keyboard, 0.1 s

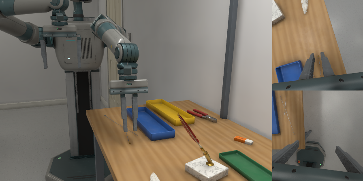R -315 134 1025, 0 100 0, -98 0 -18, 128. L -20 319 777, 5 97 -23, -98 0 -19, 22. Camera 383, 0 23 97, 100 0 0

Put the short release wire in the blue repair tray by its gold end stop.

-
